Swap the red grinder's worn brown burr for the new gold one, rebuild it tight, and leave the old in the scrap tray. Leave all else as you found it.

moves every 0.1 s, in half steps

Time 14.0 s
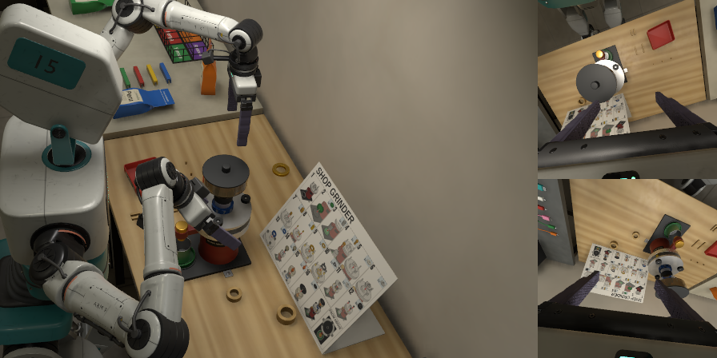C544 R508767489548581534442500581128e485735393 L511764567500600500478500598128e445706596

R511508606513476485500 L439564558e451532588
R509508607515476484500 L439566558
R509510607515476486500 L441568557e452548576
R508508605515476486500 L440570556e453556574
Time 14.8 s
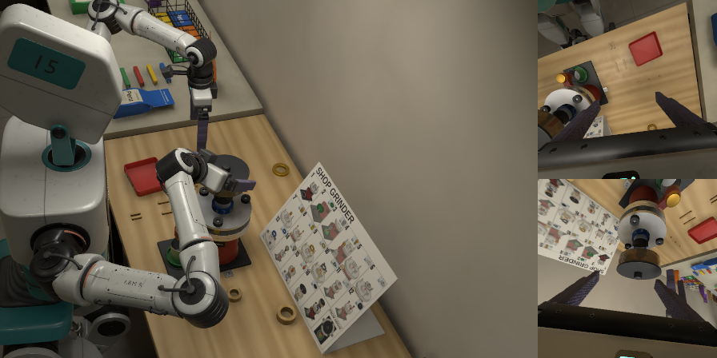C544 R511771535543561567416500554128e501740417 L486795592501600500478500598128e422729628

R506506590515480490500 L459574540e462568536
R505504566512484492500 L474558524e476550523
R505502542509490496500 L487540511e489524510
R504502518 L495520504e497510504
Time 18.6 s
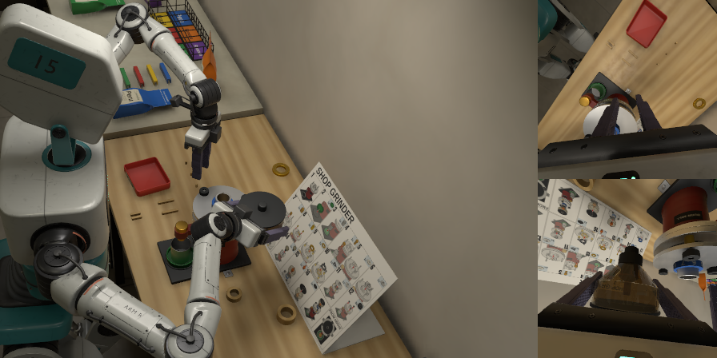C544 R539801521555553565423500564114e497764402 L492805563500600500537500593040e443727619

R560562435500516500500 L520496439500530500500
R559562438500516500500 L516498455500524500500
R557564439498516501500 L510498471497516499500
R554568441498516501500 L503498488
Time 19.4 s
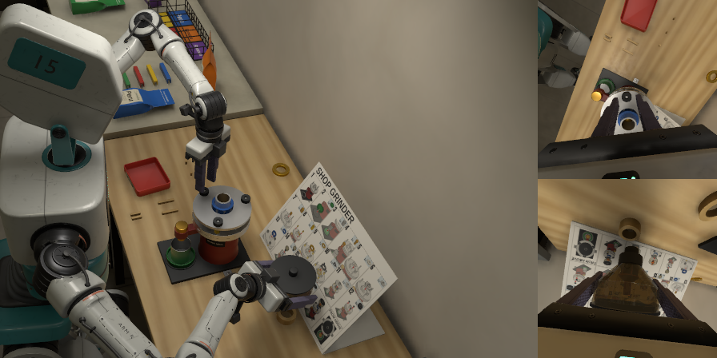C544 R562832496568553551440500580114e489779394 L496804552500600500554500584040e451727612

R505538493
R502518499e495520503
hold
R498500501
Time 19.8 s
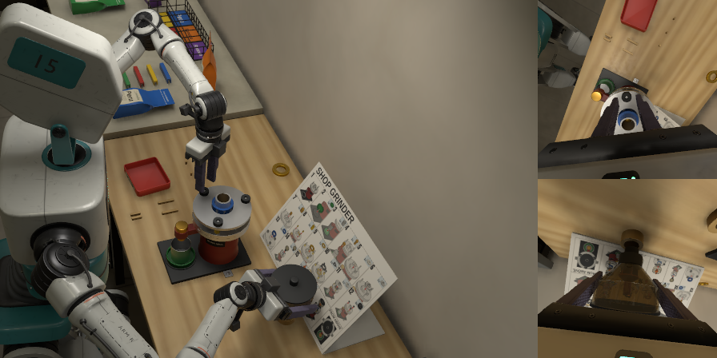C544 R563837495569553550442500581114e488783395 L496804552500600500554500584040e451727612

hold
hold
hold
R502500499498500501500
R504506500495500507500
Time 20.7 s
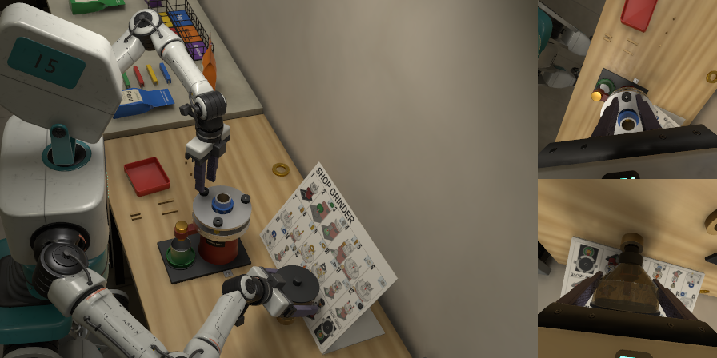C544 R565840496563562546442500581114e492780398 L496804552500600500554500584040e451727612

R500506500499500503500
R501506502
R504504503
R504502505
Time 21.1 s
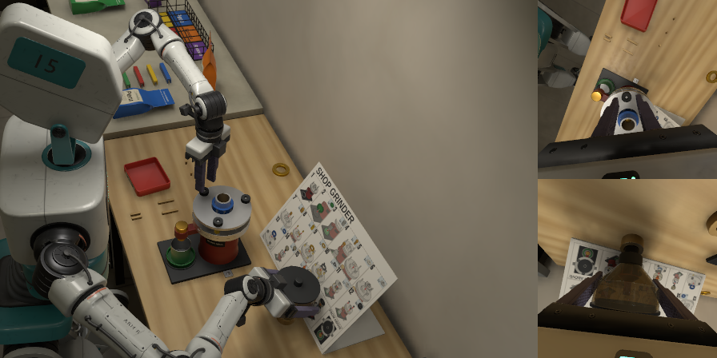C544 R565841496563563545442500581114e492780399 L496804552500600500554500584040e451727612

R504502505
R502502499503500496500
R496502497505500493500
R494502496506500490500
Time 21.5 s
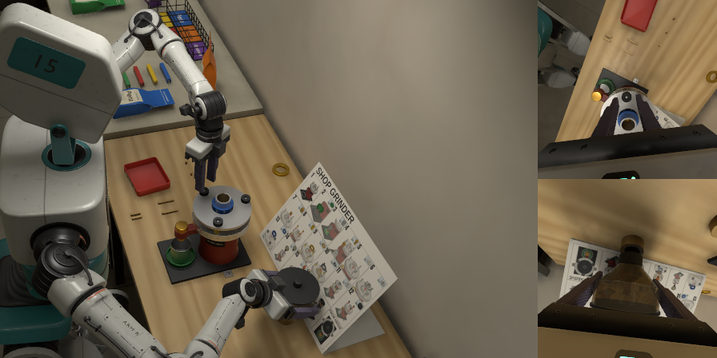C544 R565842496564561546442500581114e492782398 L496804552500600500554500584040e451727612

R490502503507498492500e479534488
R490502503507498492500e471552490
R494502496507500492500e462564490
R497506495505502493500
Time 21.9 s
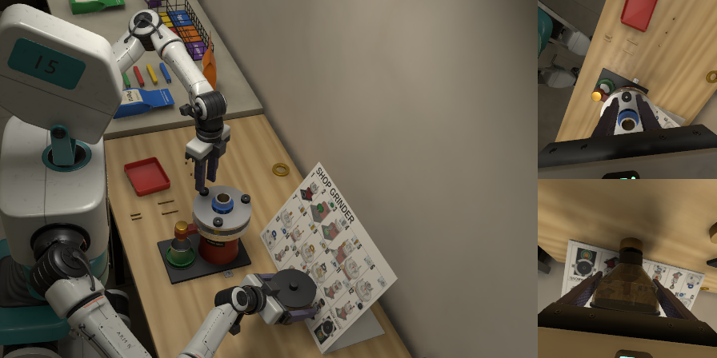C544 R563843495568554550441500581114e485792396 L496804552500600500554500584040e451727612

R498510496e480532501
R500508500e488520503
R500506500e495510503
R500502500
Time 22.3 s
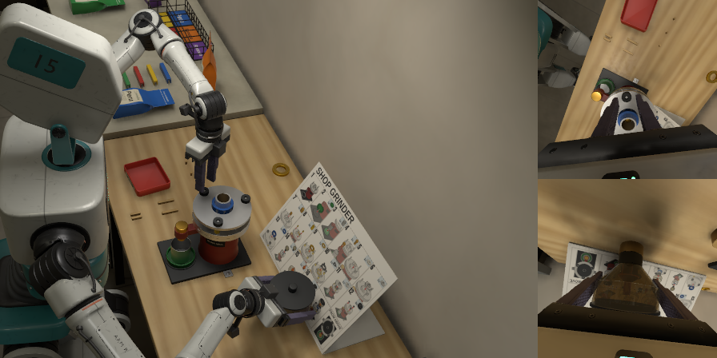C544 R563844495569553550442500581114e482796396 L496804552500600500554500584040e451727612

hold
hold
R500502500501500502515
hold
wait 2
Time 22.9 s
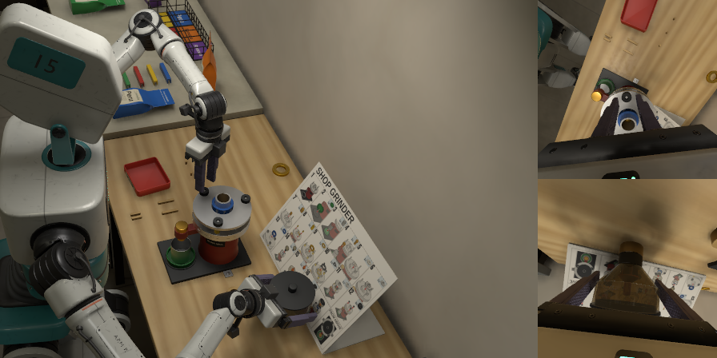C544 R563845495569553550442499581128e482796396 L496804552500600500554500584040e451727612

hold
R500500500
R500490500 L499510498500504500500
R500472500 L499528498500512500500
R500450500 L497538499500512500500e505512502
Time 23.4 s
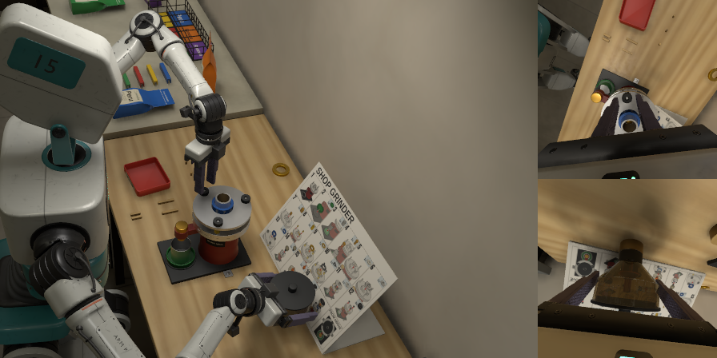C544 R563842495569553550442499581128e483795395 L496807552500600500557500582040e452728612

R502432499 L499536498e504508500
R500422500 L500524500500502500460
R500422500 L500512500
R500436500
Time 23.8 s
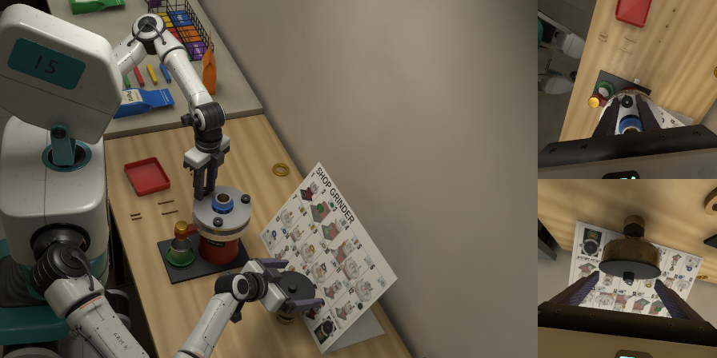C544 R563826495569553550442499581128e485788393 L496813552500600500560500580027e453730612

R500454500
R500474500
R502488499
hold
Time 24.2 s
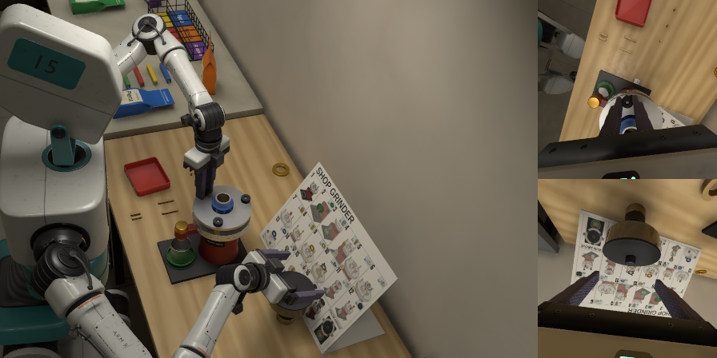C544 R563819495569553550442499581128e486785393 L496813552500600500560500580024e453730612

hold
L500500500500474500500
L500500500500426500500
L500498500500394500500e494476492
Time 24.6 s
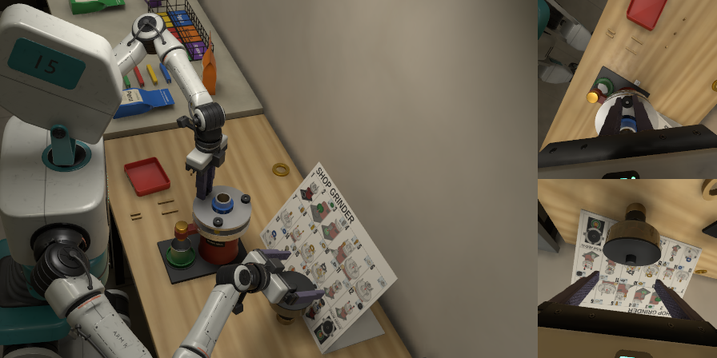C544 R564819495569553550442499581128e486785393 L496813552500600500537500593024e453729611

L500498500500386500500
L500498500500386500500e492474488
L499498498500386500500
L499498498500386500500e492472484
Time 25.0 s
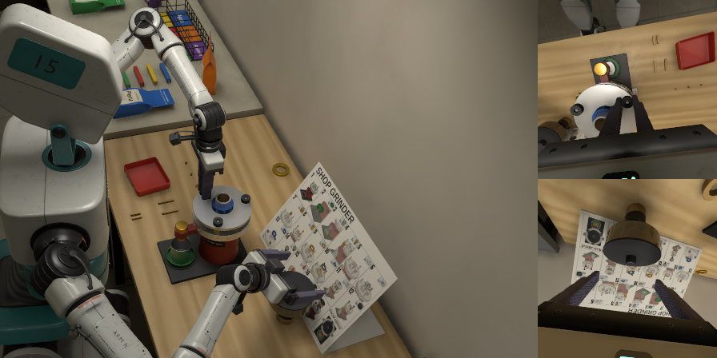C544 R564819495569553550442499581128e486785393 L496813552499600500453500588024e452723609

L499498498500388500500
L499498498500388500500e493470481
L499498498500386500500
L501498497502386499500e497488490
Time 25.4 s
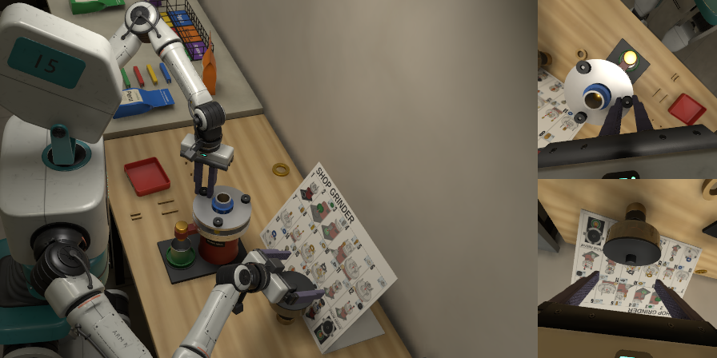C544 R564819495569553550442499581128e486784393 L496813552500600500405500532024e450717605

L501498497502386499500e500502500
L501498497499386498500
L501500497499386498500e499500503
L502500499499386498500e500502504
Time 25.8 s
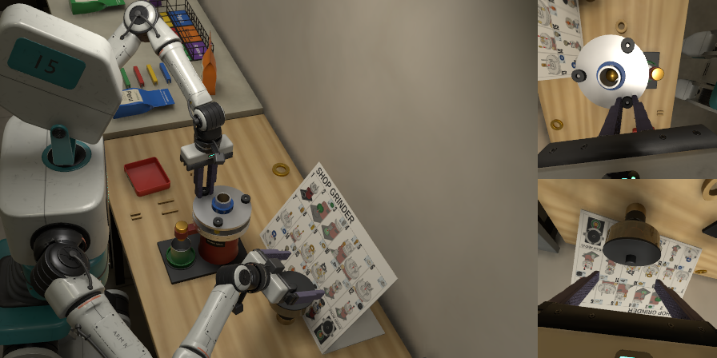C544 R563819495569553550442499581128e486785393 L495812552500600500421500439023e450717604

L502500499499386498500e499502503
L502500499500386500500e499502503
L502500499500386500500e499498498
L502500499500386500500e500500500
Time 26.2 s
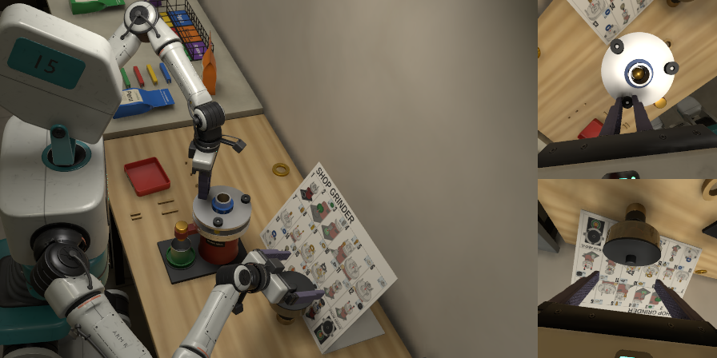C544 R563819495569553550442499581128e486785393 L495812552500600500496500400023e450716604

L502500499500386500500e499498498
L502500499500386500500e500500500
L502500499500386500500e500500500
L502498499500386500500e500498500
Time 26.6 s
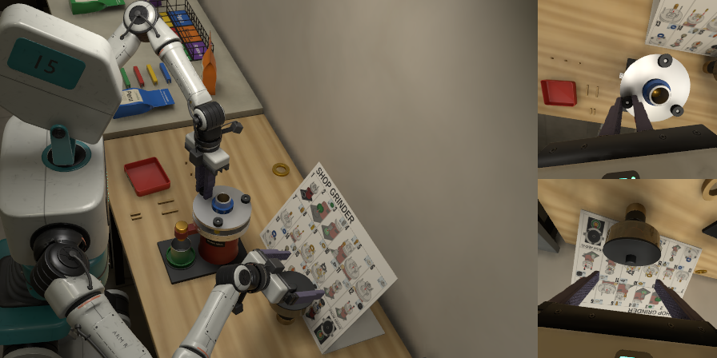C544 R563819495569553550442499581128e486785393 L495812552500600500566500425023e450716604

L502498499500386500500e501500502
L502498499500396500500e501498497
L502500499500414500500
L502500499500440500511
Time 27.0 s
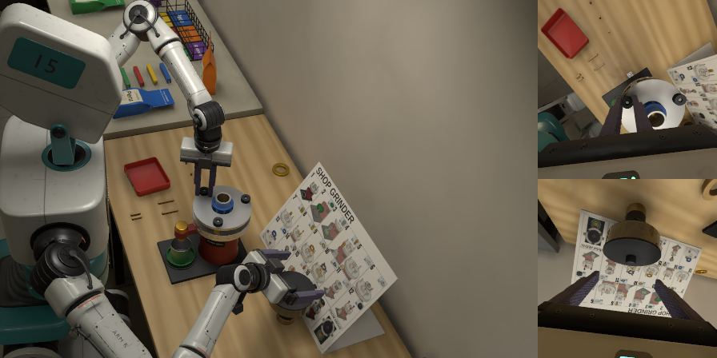C544 R563819495569553550442499581128e486785393 L495812552500600500600500503023e449715603

L500500500500470500500
hold
hold
hold
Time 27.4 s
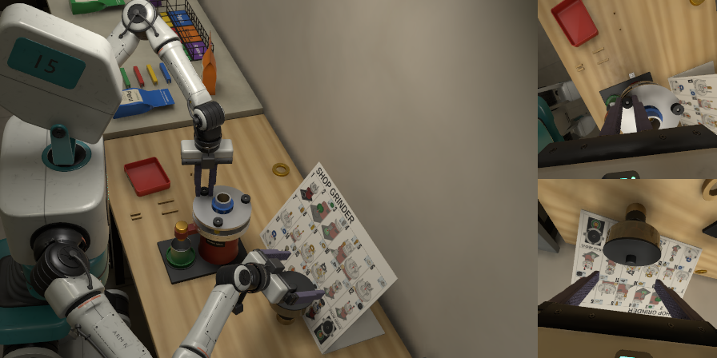C544 R564819495569553550442499581128e486785393 L495812552500600500599500516023e449714603

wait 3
L500500500
hold
hold
L500500500500548500500
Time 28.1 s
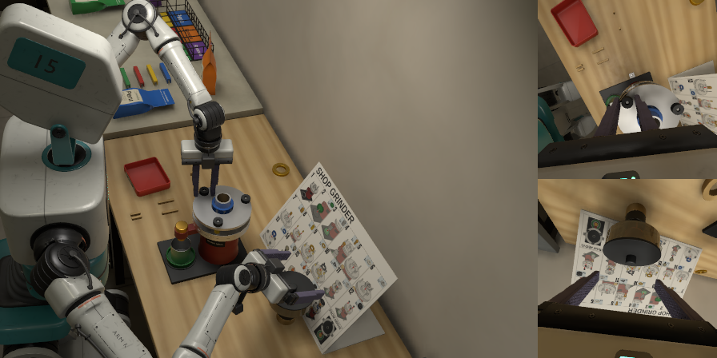C544 R564819495569553550442499581128e486785393 L496812552500600500599500516034e449714603

L500500500500598500500
L501500502500614500500
L500500500500616500500
L500500500500616500500
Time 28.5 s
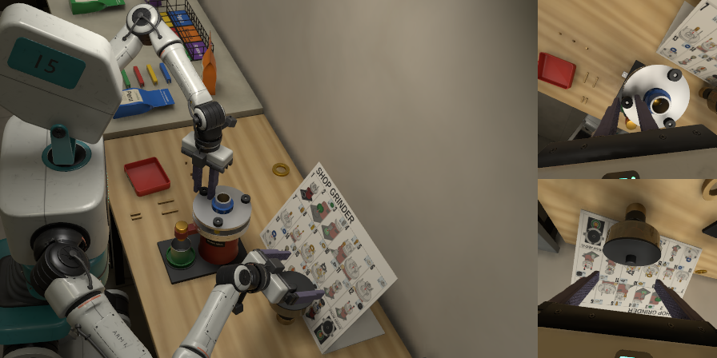C544 R564819495569553550442499581128e486785393 L496812552500600500580500440034e451721608

L500500500500616500500e506524513
L500500500500616500500
L500500500500616500500
L500500500500616500500e505522511
